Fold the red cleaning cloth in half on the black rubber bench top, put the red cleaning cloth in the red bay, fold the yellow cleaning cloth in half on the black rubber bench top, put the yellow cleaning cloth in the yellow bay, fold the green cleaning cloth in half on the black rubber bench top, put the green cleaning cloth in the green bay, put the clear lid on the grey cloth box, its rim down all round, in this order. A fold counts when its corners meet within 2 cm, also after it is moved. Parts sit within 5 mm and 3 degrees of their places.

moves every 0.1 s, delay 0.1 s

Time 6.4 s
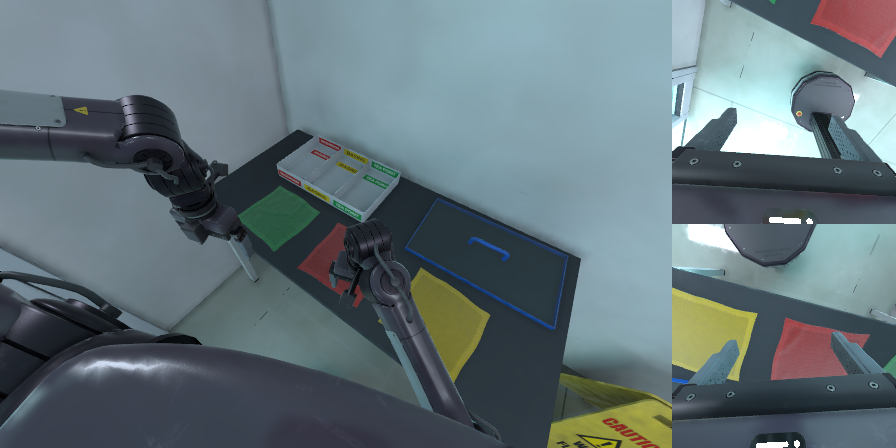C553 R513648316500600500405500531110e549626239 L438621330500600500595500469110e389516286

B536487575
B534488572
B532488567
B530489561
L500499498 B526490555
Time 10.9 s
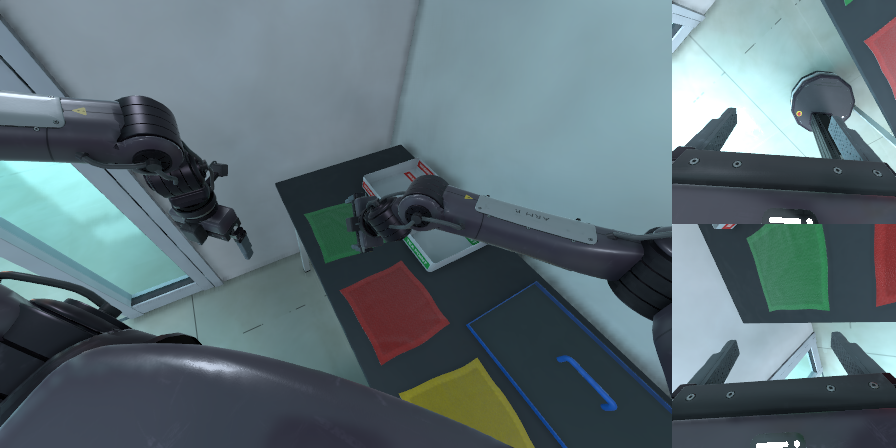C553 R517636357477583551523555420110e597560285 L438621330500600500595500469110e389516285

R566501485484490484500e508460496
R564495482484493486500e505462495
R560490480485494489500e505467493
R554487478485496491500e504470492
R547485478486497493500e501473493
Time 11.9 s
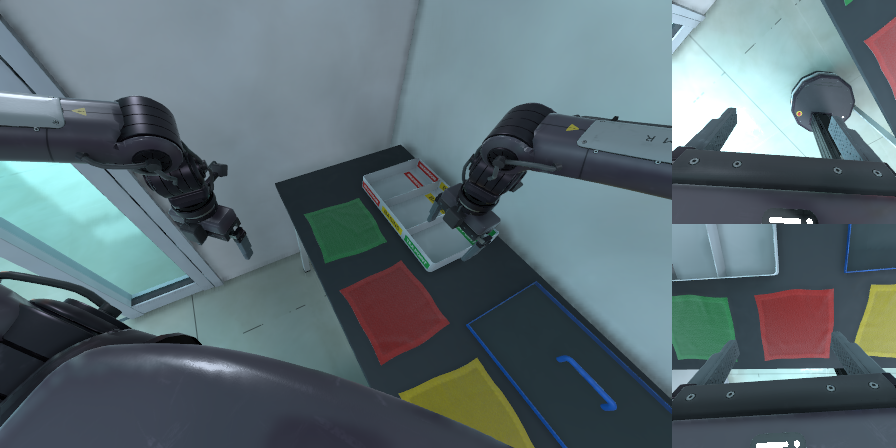C553 R568625339500600503546503411110e603529275 L438621330500600500595500469110e389516285

R510493492497501500500e499495499
R506496495
hold
hold
hold
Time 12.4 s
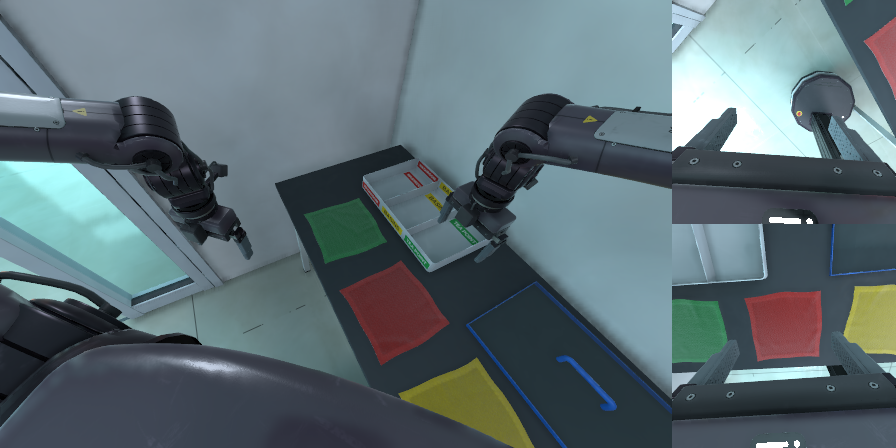C553 R571623337500600500546500411110e603528274 L438621330500600500595500469110e389516285

hold
R500500498
R500499497
hold
R501499498
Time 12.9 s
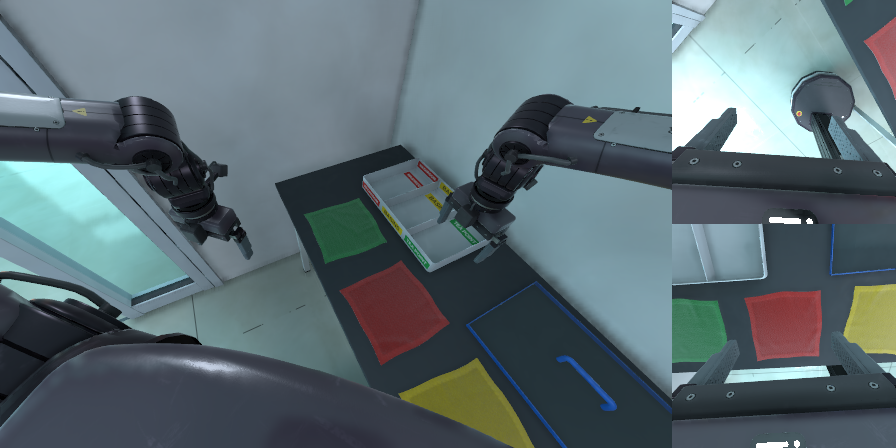C553 R571623337500600500546500411110e603528274 L438621330500600500595500469110e389516285

hold
hold
hold
hold
L501500499500499499500
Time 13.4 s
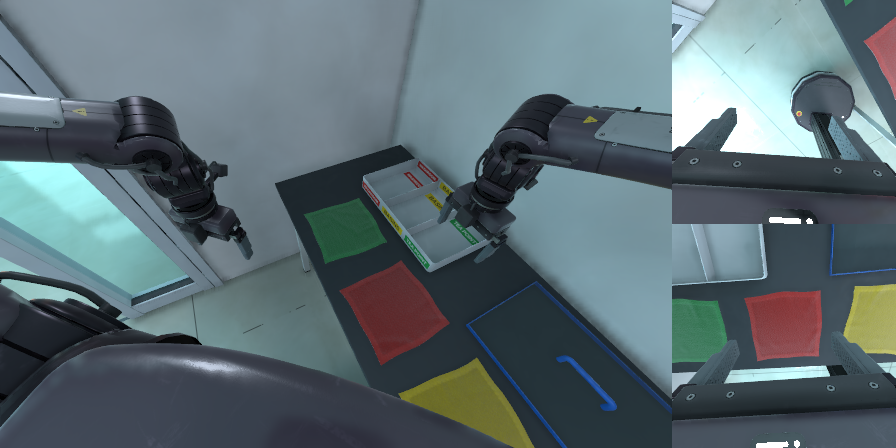C553 R571623337500600500546500411110e604528274 L438621330500600500595500469110e389516285

L502500499500497497500
L502500499501496496500e493510496
L503501499501496495500
L505502499501496494500e490517496
L508503500500495493500e489521498
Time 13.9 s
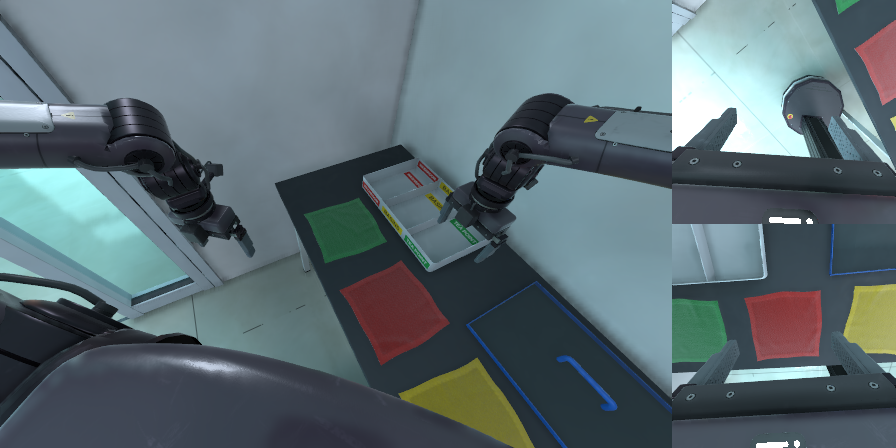C553 R571623337500600500546500411110e604528274 L439622330509600501597492476110e384521282

L511504499500495492500e489523497
L514504499500495491500e489526497
L518504499500496490500e489529498
L523505499499496489500e491533502
L528505498499497488500e492538503
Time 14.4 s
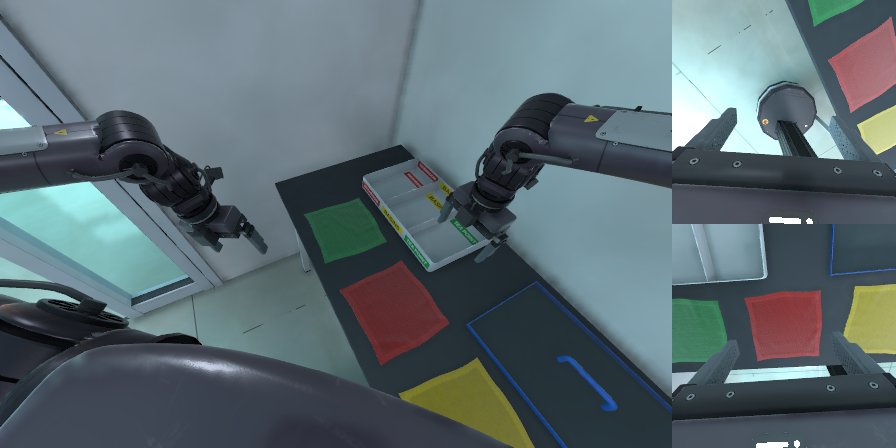C553 R571623337500600500546500411110e604528274 L449625331527596501595474485110e379535280

L533504498499499488500e494541506
L539502498499501488500e498541512
L545501496498502488500
L549498495498504488500e508541522
L552496493498506489500e513537525
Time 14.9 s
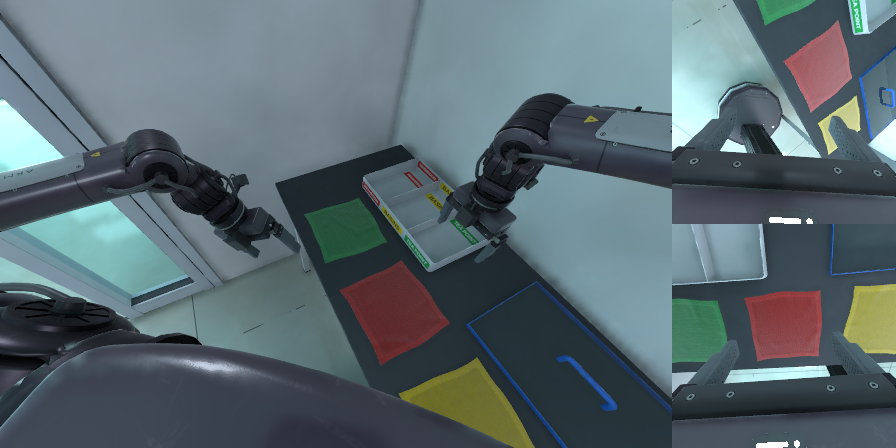C553 R571623337500600500546500411110e604528274 L471626330548588497586452484110e379556287

L555493491499508490500e518532529
L555491487500510491500e523527532
L554490484501512493500e526520534
L552489482502513495500e531514537
L549488480503514497500e535507538
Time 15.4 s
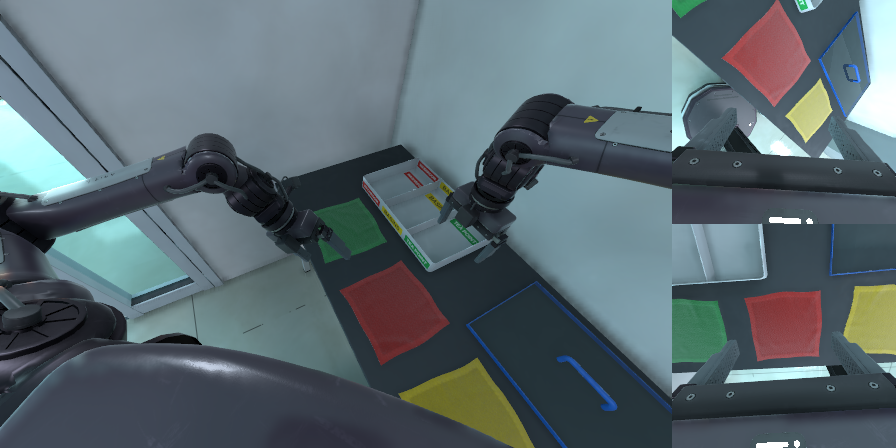C553 R571623337500600500546500411110e603528274 L501621324559580486573440467110e391569304

L545489478504515499500e537500537
L540491477505515501500e539493535
L533493477506515503500e538489531
L527496478508514504500e539482528
L521499481509513505500e538477524
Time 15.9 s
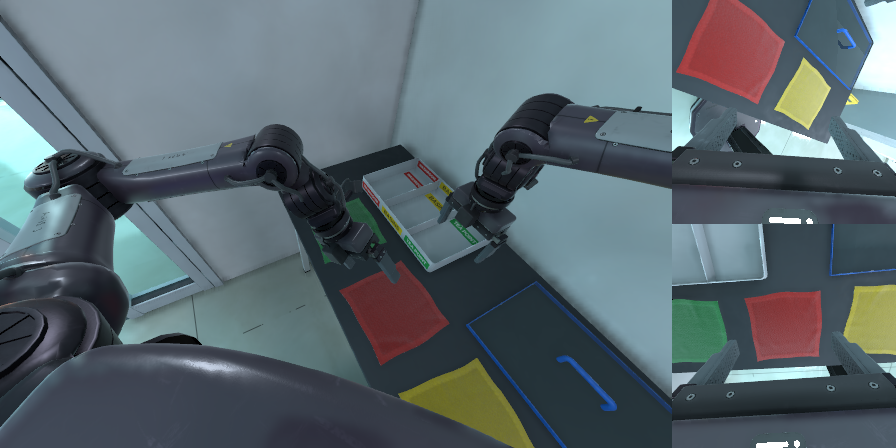C553 R571623337500600500546500411110e603528274 L521618312551583479562447442110e412564322

L515501485509513507500e538475520
L510503489510512508500e538472517
L507504492511510508500e534468512
L503504496511509508500e531471508
L499504500511508508500e528472504
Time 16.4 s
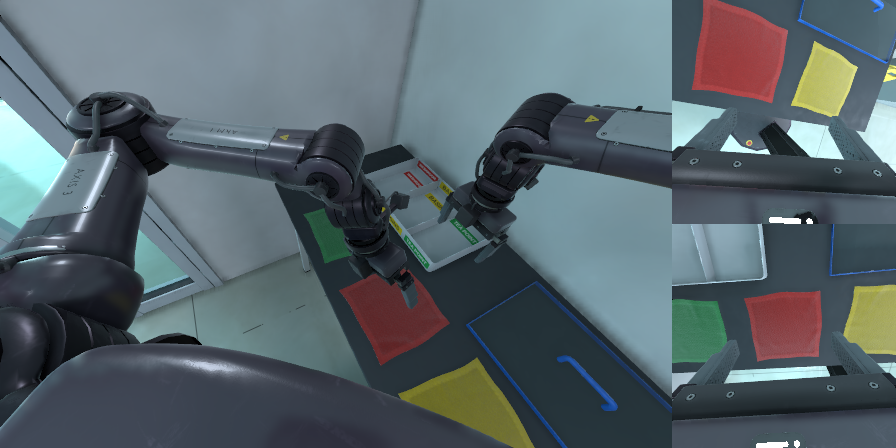C553 R571622337500600500546500411110e603527274 L526619307533593487554470421110e431548330

L497504503511507508500e525472502
L496504504510506508500e524475500
L495503506509504507500e521478498
L495503507508503506500e517480497
L495501507507503504500e514485496
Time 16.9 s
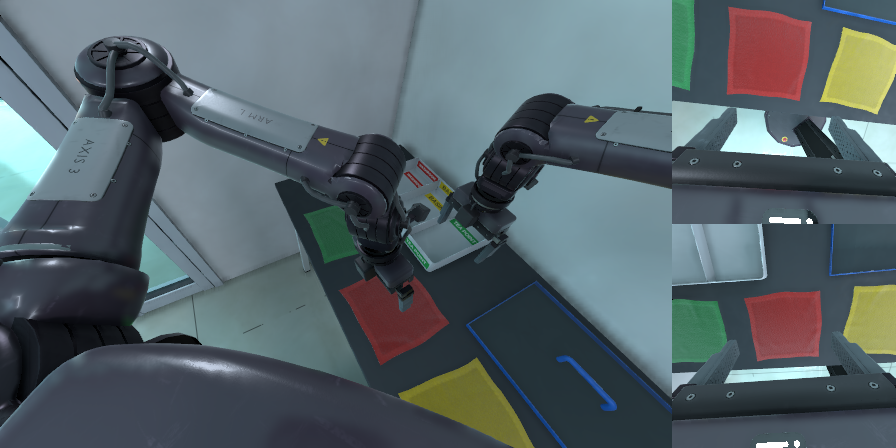C553 R571623337500600500546500411110e603528274 L524622311519598502548492412110e443534330

L495500505506502503500e509489497
L496500503504501503500e508492498
L497500502502501502500
hold
hold
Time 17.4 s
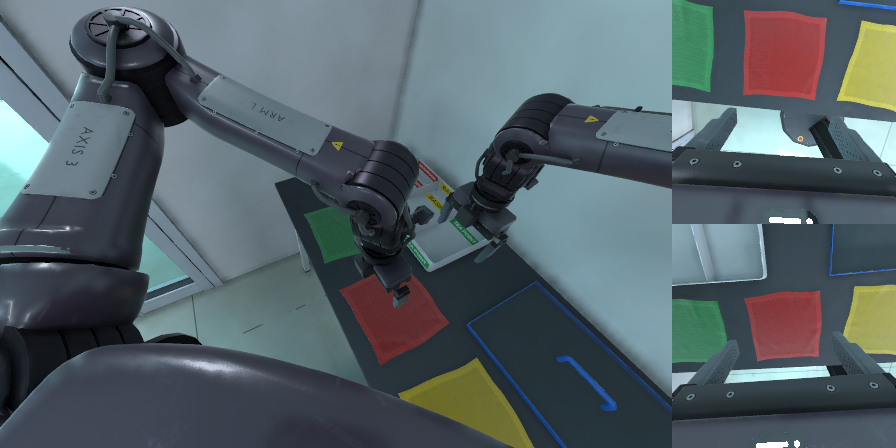C553 R571623337500600500546500411110e603528274 L523622313515599508545500411110e446530329

hold
hold
hold
L499499497
hold
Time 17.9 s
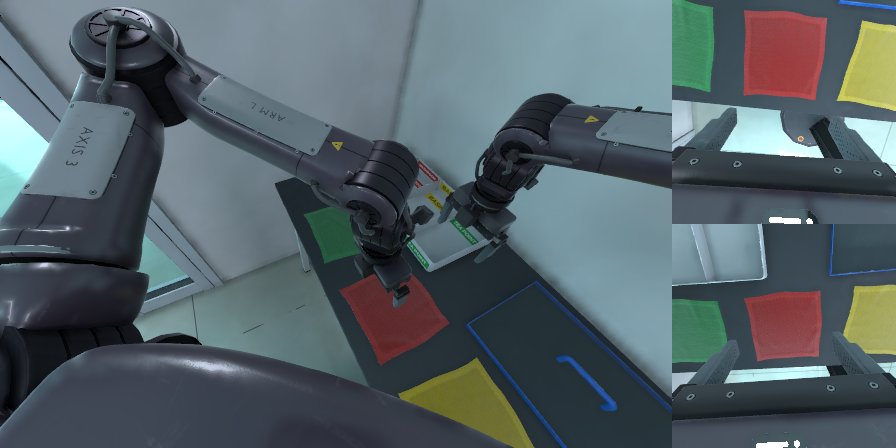C553 R571623337500600500546500411110e603528274 L523622313515599508546500411110e446530329

hold
L499499499
hold
hold
R499502499 L499502499
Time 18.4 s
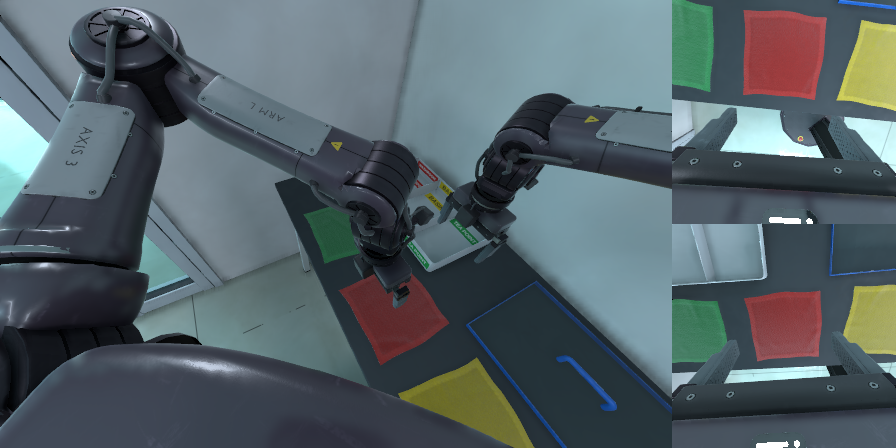C553 R571623337500600500546500411110e603528274 L523622312515599508545500411110e446530329

R499506499e497507503 L499506499e500507500
R499512499e497513503 L499512499e500513500
R499516499e497518503 L499516499e500518500
R499520499e498522503 L499520499e500521501
R499523498e498523504 L499523499e501523501
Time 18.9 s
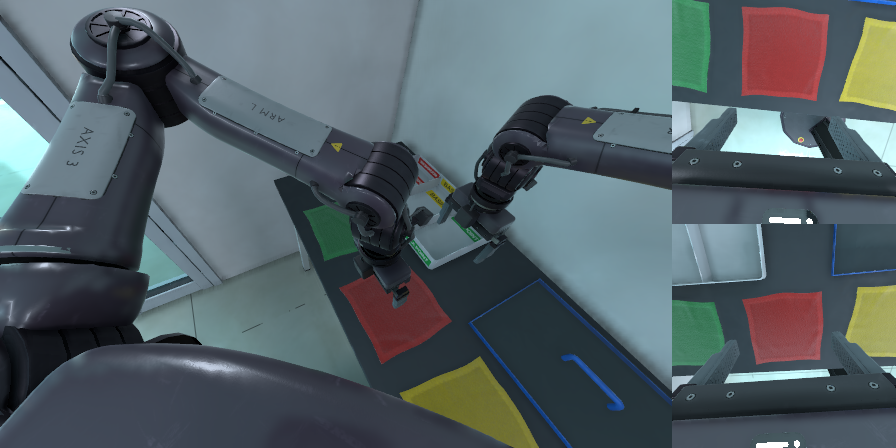C553 R571624337500600500546500411110e603528274 L523623313515599508545500411110e446531329

R500520499e498521503 L500521499e501521501
R500518499e497520503 L500519498e500520500
R499519498e497522503 L499520498e500522500
R499520498e498523503 L499520499e499522500
R499520499e498523503 L499520499e499522500
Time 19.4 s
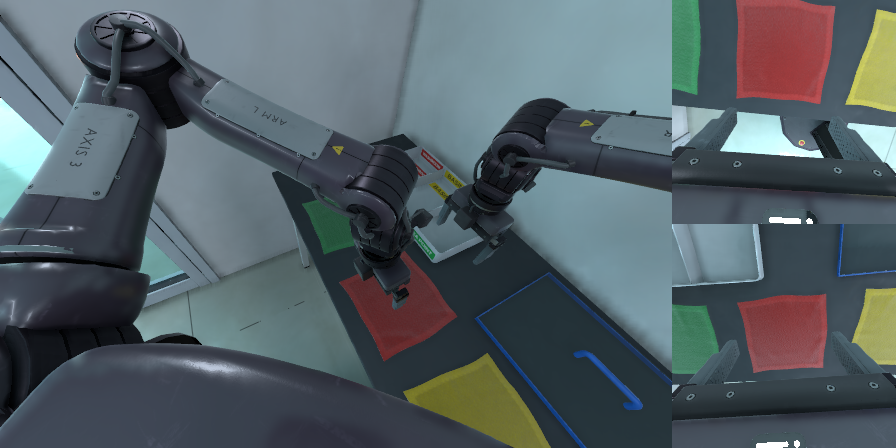C553 R571624337500600500546500411110e603528274 L523624312515599508545500411110e447531329

R499520499e497523503 L499520499e499522500
R499521499e497523503 L499521499e500523500
R499522499e498524503 L499522499e500523501
R500520499e498522503 L499521499e500522501
R500517499e498520503 L499518499e500520500
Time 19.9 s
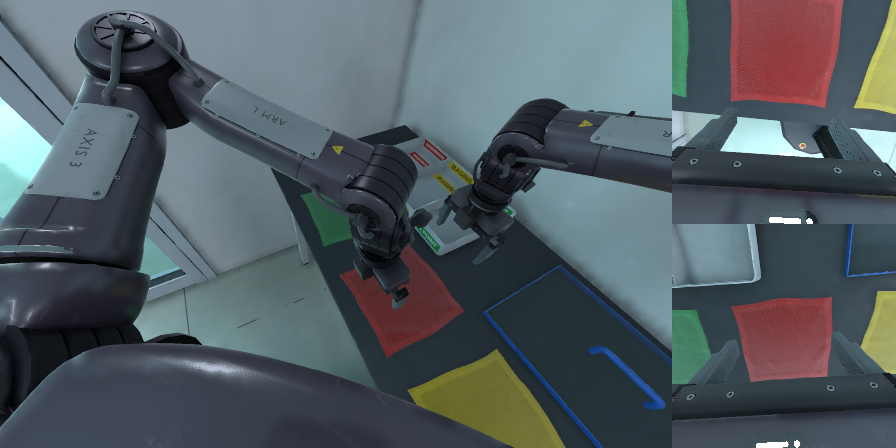C553 R571625337500600500546500411110e603528274 L523624312515599508545500411110e447531329

R499517499500500500500e498520503 L500518499e500519500
R499518498e498520503 L500517499e500519500
R499518499e498520502 L499517499e499519500
R499518499e498521502 L499518499e499520500
R499519499e498522503 L499520499e500522500
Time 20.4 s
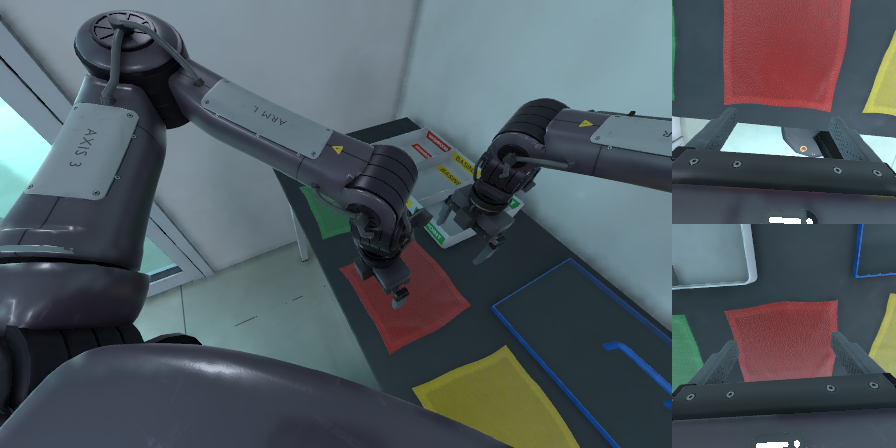C553 R571624337500600500546500411110e603528274 L523624313515599508545500411110e447531329

R500519499e498521503 L499520499e500521500
R500519499e498521503 L499520499e500521500
R499517499e498520502 L500517499e500520500
R499513499e498518501 L500513499e499517499
R499507499e498512501 L499507499e499511499
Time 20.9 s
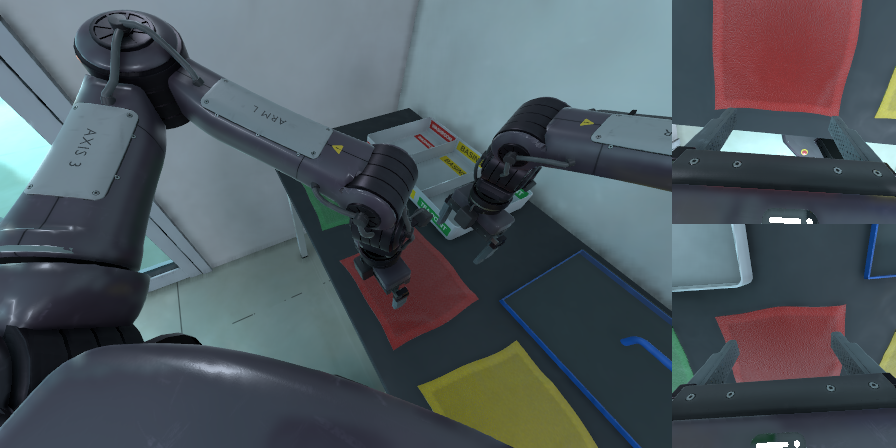C553 R571623337500600500546500411110e603528274 L523623313515599508545500411110e447530329

L499502499
hold
hold
hold
hold
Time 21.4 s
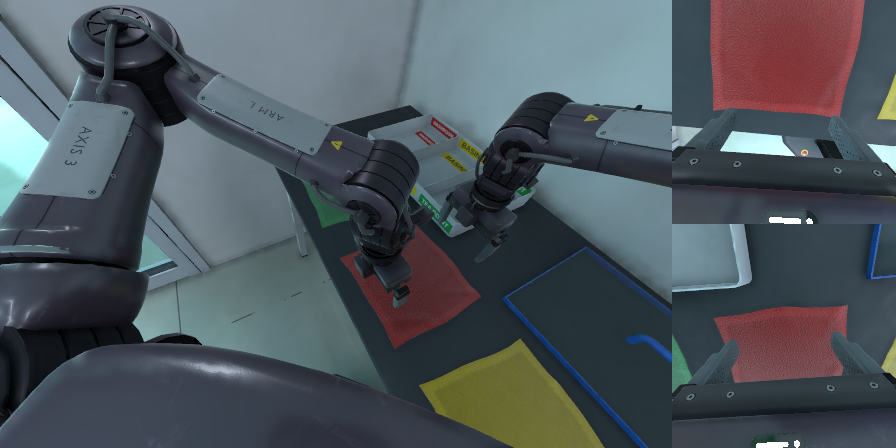C553 R571623337500600500546500411110e603527274 L523622313515599508545500411110e446530329

R500503499500500500460 L499503500500500500460
R499506499500500500460 L499506500500500500460
R499511500500500500460 L499511500500500500460
R500514501500500500460 L499514500
R500516501500500500460 L499516500501500499460
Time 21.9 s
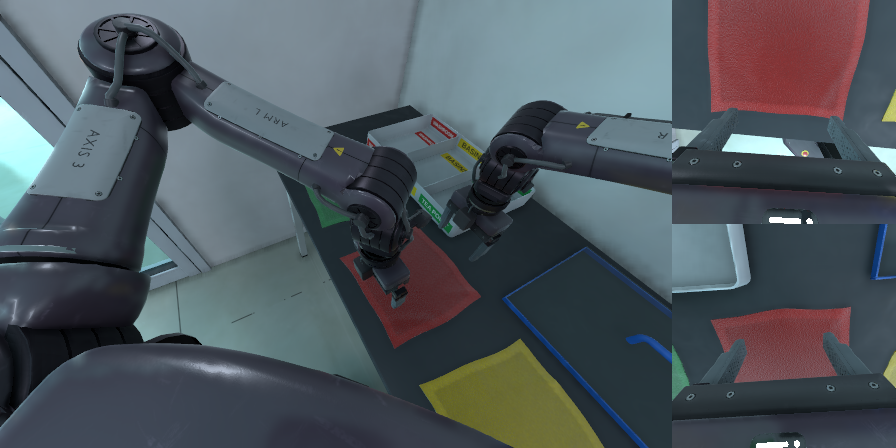C553 R571627338500600500546500411077e603530276 L523627313515599508546500411093e447533330

R500516501500500499463 L499516500501500499460
R499516501 L498517500500499500462
R499517501500499500500 L499517501
R500522501 L499521500e505511502
R500526500 L499525500e506513502
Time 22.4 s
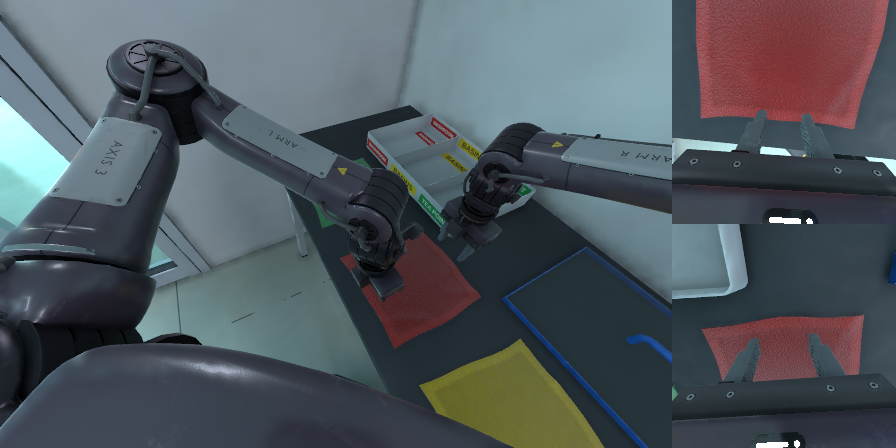C553 R571638339500600499546499411043e601536279 L523637314515598508546500411040e449539331

R499526500 L499527499e506515502
R499524500 L499524500
R500516499 L499516499
R499508498500500500460 L499508499500500500460
R499503499 L500503499
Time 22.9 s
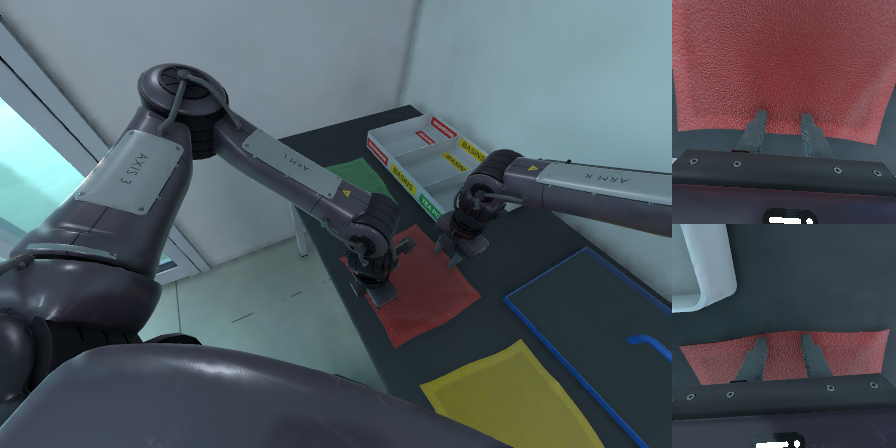C553 R571648339500600500546500411040e600541281 L523647314515598508546500411040e451544332

L500504499
hold
hold
hold
hold
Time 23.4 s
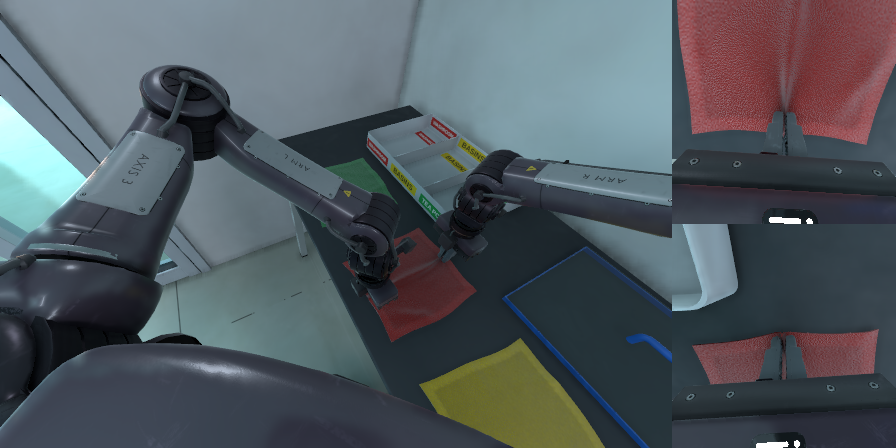C553 R571648340500600500546500411003e600541282 L523647314516598508546500411002e451544332

hold
hold
R501499496 L499499498
R502494494 L500494496
R504484491500501500500e506488493 L503484491
